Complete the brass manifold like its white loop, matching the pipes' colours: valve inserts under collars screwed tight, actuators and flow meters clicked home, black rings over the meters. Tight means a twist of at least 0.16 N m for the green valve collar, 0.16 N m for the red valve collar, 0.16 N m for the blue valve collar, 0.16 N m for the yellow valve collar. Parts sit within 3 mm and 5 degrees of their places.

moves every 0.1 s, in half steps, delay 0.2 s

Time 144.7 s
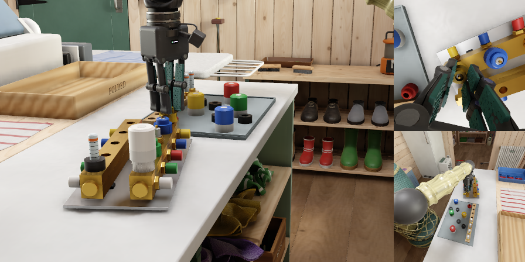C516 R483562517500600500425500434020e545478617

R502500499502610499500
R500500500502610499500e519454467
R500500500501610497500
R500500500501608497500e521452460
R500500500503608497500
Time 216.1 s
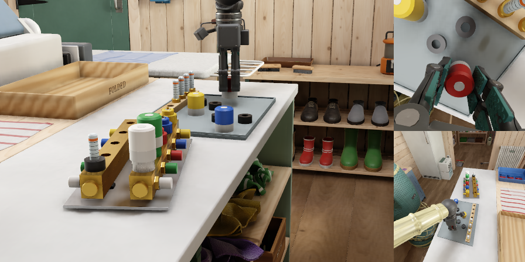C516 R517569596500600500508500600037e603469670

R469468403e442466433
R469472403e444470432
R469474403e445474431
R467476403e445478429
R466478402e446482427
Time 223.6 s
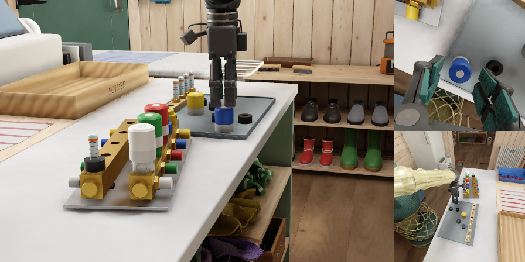C516 R511565540500600500511500599058e571453628

hold
R500512500500500500492
R500526500
R500536500
R502538499
R502528499e487512499
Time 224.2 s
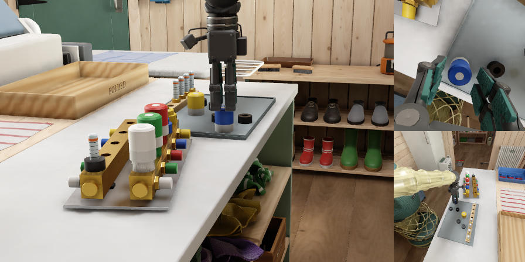C516 R511568540500600500511500599050e570453627

R500516500
R500508500
hold
hold
R500500500500500500460
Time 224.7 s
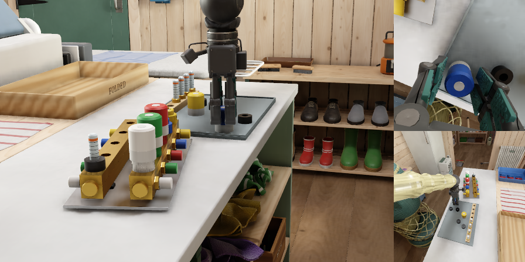C516 R511575540500600500511500599050e567455626

R500500500500500500460
R500500500500500500460
R500500500500500500462
hold
hold
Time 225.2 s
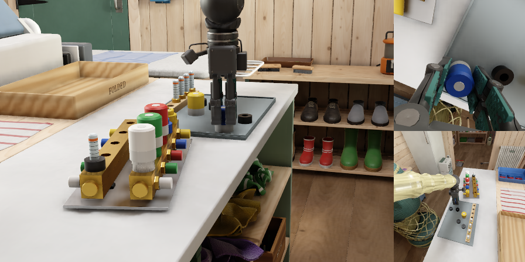C516 R511575540500600500511500599037e567455626

hold
hold
R499484498
R495468493
R486448482e508488493
R476438466e502488482
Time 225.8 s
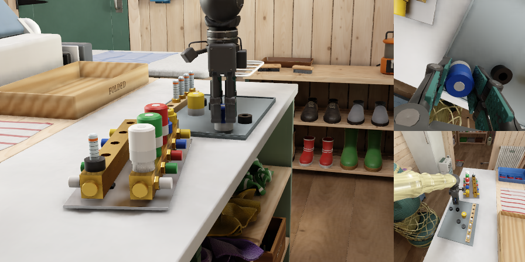C516 R511573540500600500511500599037e568455626

R460438447e487490462
R451446433e475494447
R443456425e467498438
R441462424e463504433
R442470424e462508431
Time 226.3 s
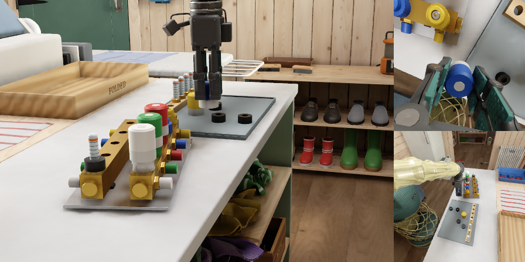C516 R502557527501600501511499599037e566452618

R442478424e462512429
R447488429e464516435
R453494439e469516441
R465502454e476516456
R474508467
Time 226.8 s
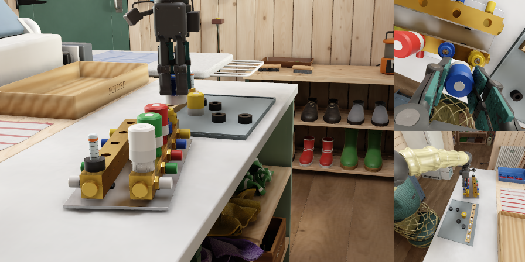C516 R486551507501600501511499599037e556455599

R486512482
R495510491
R499504498
hold
hold
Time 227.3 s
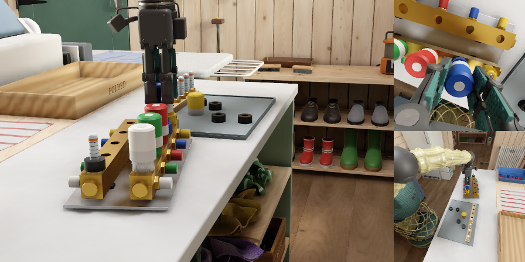C516 R481553501500600500511500599037e551458591

R500508500
R500518500
R500520500
R500518500
R502516499
R502516499
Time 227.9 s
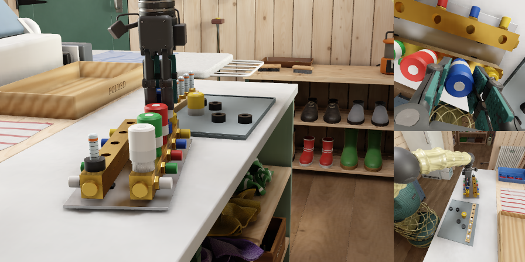C516 R481556501500600500511500599037e550459590

R500518500e493510503
R500522500e491512504
R500528500
R500532500
R500532500500500500500
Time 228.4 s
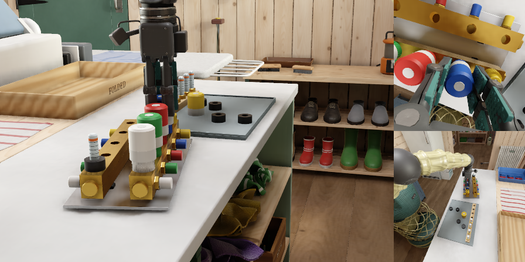C516 R481559501500600500511500599037e549461591

hold
R500518500
R500506500
R500504500
hold
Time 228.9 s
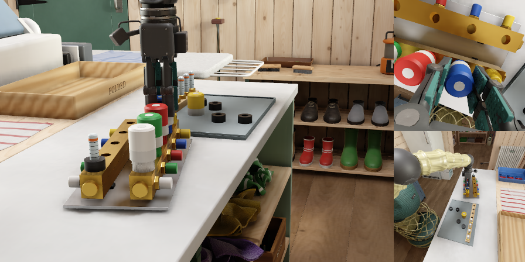C516 R481559501499600500511500599037e549460590

hold
R500500500
R500496500
hold
R500494500
hold
hold
R500496500500500500510
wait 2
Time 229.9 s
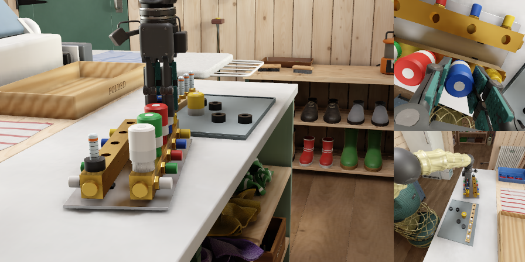C516 R481559501500600500511500599037e550460590

hold
R500492500
R500476500e504496505
R500462500e507492508
R501456504e512488508
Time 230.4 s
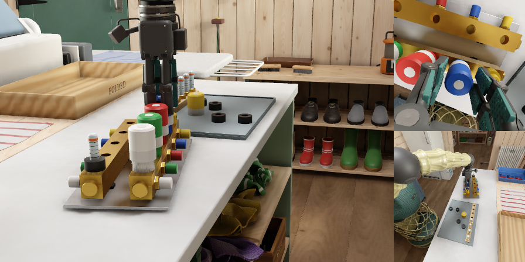C516 R481557501500600500511500599047e550459590

R504460520500500500511
R508470544500498500500
R515482571500496500500
R518494592500494500500e529494579
R521504599500494500500e528502590
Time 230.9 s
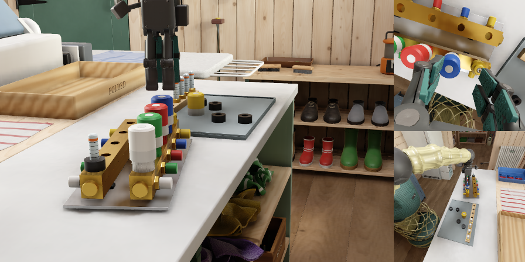C516 R483547508499600500510500599058e554456596

R520512602501494497500e531504586
R520514602501494497500e534506581
R520516602500494500500e536510582
R521520599500494500500e537512580
R521524599502494499500e536514576
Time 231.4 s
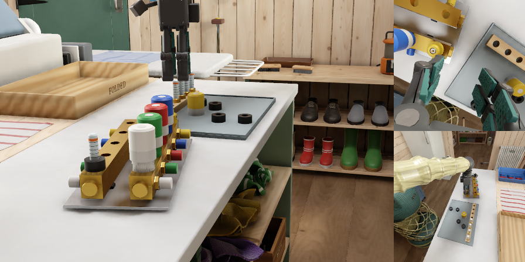C516 R488550535500600500504500600058e563456618

R521526597502494499500e535518574
R518528596502494499500e537522574
R518530590500496500500e536522565
R517530577500494500500e532522556
R513528561502494499500e524520544
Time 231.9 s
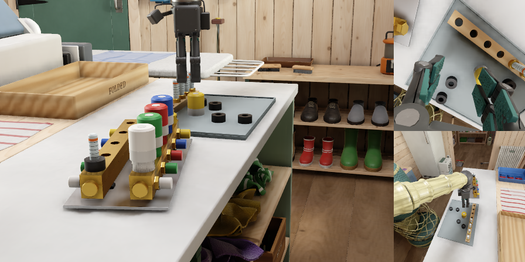C516 R494557562500600500499500600058e573460640

R509526546502494499500
R505520528
R503514514502496499500
R501508504
R502504499500500500500
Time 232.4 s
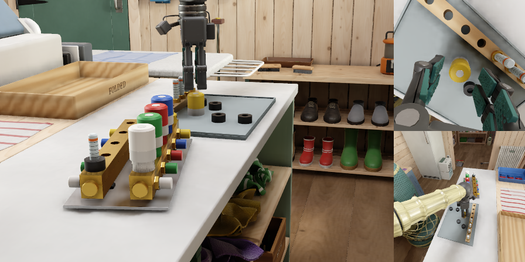C516 R496564575500600500494500600058e579465651

hold
hold
hold
hold
R499512498500500500492
R501526497
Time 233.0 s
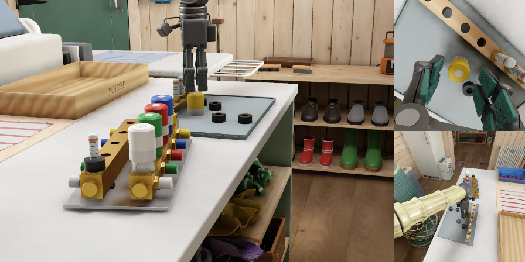C516 R497564576500600500493500600058e579466652

R502538499e487514501
R500540500e486518503
R500532500
R502520499
R501508497
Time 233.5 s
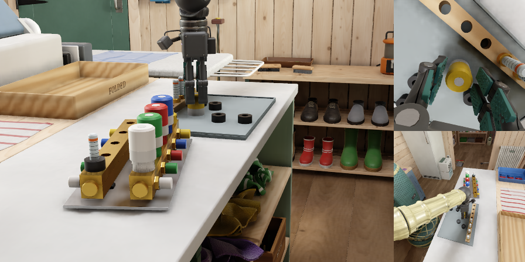C516 R497573575500600500493500600050e577468652

hold
R500500500
R500500500500500500460
R500498500500500500460
R500498500500500500460
R500500500500500500462
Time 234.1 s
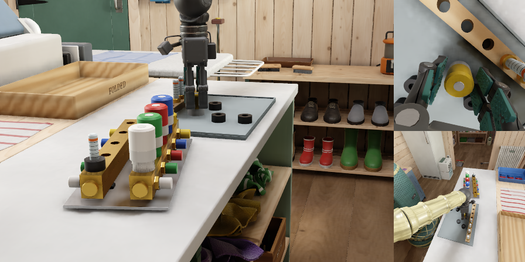C516 R497575575500600500493500600050e576469652

hold
hold
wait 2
R500484494
R499466486
R491450461e492480475
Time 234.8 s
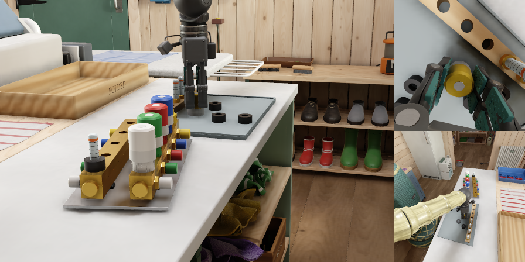C516 R497574575500600500493500600037e576469652

R485444435500504500500e479476457
R478448416502506499500e470470439
R478452404500506500500e463472426
R477458395500506500500e461476423
R475464396500508500500e461480421
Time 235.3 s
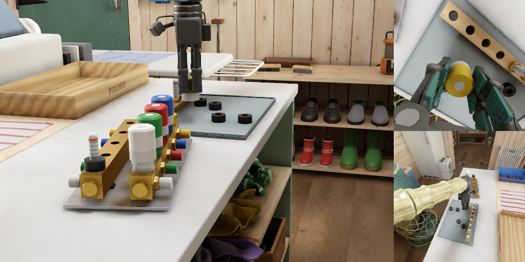C516 R493561560500600501496499600037e572463642

R475470396500508500500e462484418
R477474395498506501500e464486418
R479482401498506501500e465490421
R481488413498508501500e469496431
R484496431498508501500e476500443
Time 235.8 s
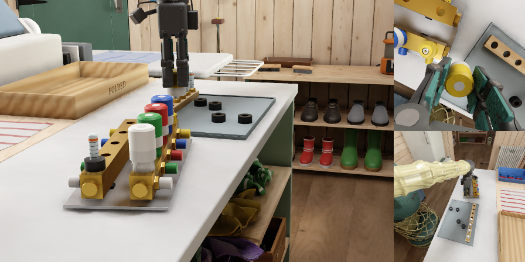C516 R486552532500600500503500600037e562458620

R487504451501506502500e481502458
R493508471501504502500e488504475
R497508486e494504490
R499504498e499502498
R500502500
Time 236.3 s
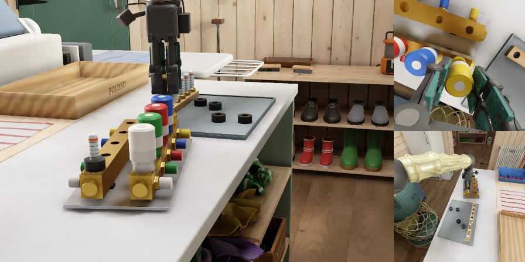C516 R483553517500600501508499600037e555458605

R502500499
hold
hold
hold
R500508500
R500518500
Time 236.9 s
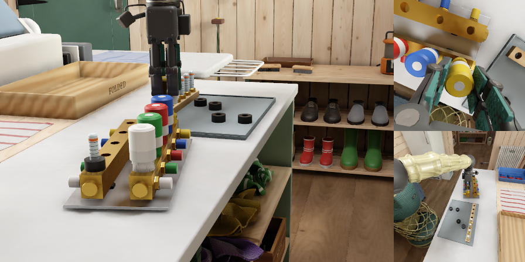C516 R483553517500600500508500600037e555458605

R500520500
R502518499
R502516499
R500518500
R500518500
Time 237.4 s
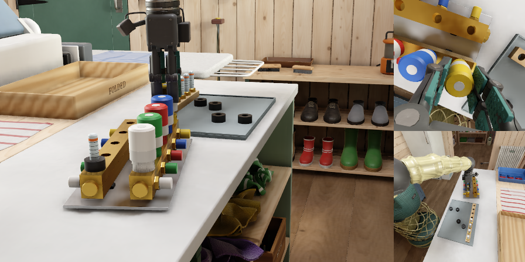C516 R483557517500600500508500600037e554459604

R500520500500502500500
R500526500
R500532500e488514502
R500534500e488516502
R500532500e491512499
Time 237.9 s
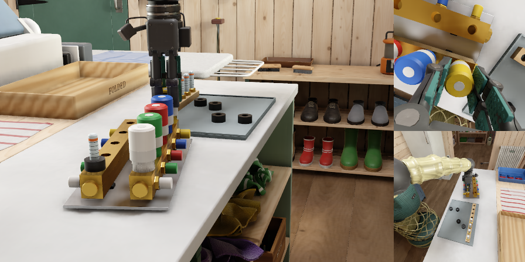C516 R483559517499600500509500600037e554459604

R500520500e497506499
R500508500
R500504500
hold
hold
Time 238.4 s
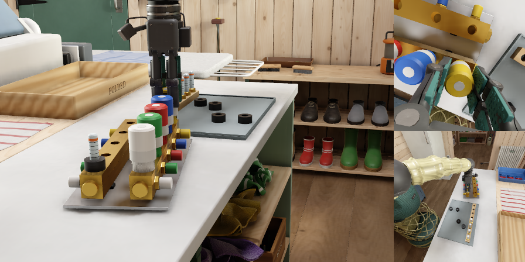C516 R483559517499600500509500600037e553460605

R500500500
R500496500
hold
hold
R500496500500500500510
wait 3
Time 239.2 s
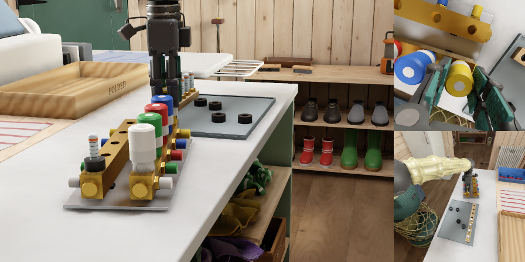C516 R483559517499600500509500600037e554460605

R500492500
R500478500
R500464500
R501458504
R501464519500496500500e512494521
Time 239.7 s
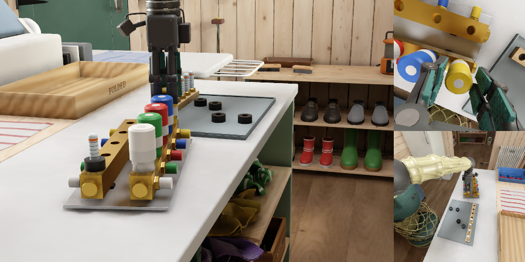C516 R483556518499600500509500600047e555458605

R501474542499488498500e512502542
R501482568499478498500e518508562
R502488589500470500500e523514577
R502492598500466500489e526520584
R501496603500466500500e529524585
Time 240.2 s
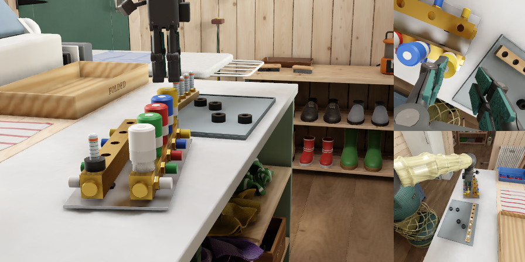C516 R483548526500600500500500600047e559457613

R503502602500466500500e530526583
R502504600502466499500e530528578
R502506600502466499500e532530576
R500512601500466500500e533532573
R500514601500466500500e534534571
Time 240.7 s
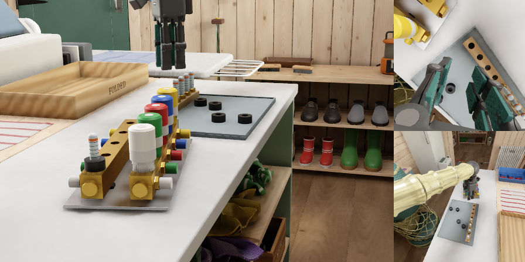C516 R484547554500600500468500595036e567464636

R502516598501466502500e532536567
R502520589503466501500e529536559
R502526577502466499500
R502528559500466500500
R501528540500466500500
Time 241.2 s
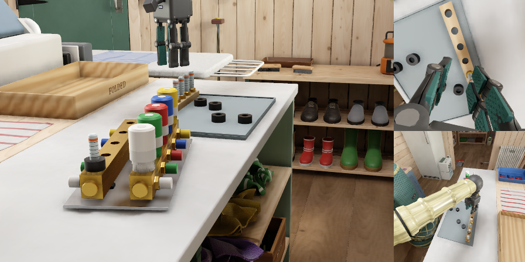C516 R484551581500600500440500580036e576474655

R502522523500472500500
R499516509503482501500
R500510500503490501500
hold
R500500500
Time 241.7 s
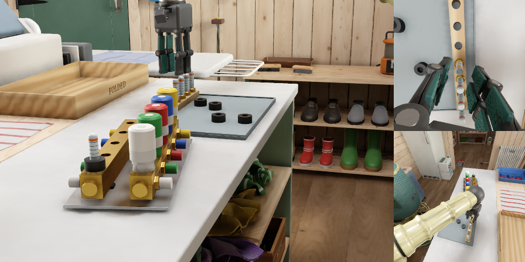C516 R484558591500600500420500561036e579480662

hold
hold
R502514499500500500488e496512506
R502532499
R500548500
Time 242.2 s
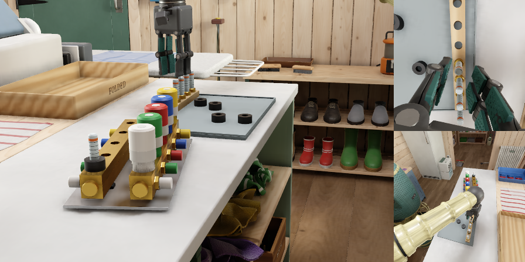C516 R484558591500600500419500559036e578480662

R500550500
R501540497
R501524497
R500510500e500510504
hold
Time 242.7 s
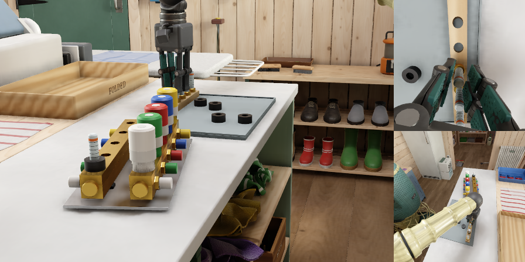C516 R485569591500600500419500559024e576484663

R500500500
hold
R501500497500500500476
hold
hold
